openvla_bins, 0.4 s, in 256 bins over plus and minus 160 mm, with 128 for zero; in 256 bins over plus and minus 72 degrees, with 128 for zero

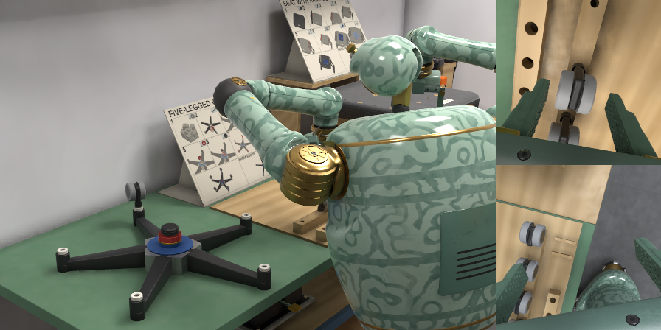R 473 -150 1942, 5 85 53, 97 8 -21, 110. L 199 41 1839, -1 94 33, -77 -22 60, 58. Base. Camera 758, 0 -95 -32

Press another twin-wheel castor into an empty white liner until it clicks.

128 128 128 128 128 128 255 130 131 131 128 128 128 135 128 128 128
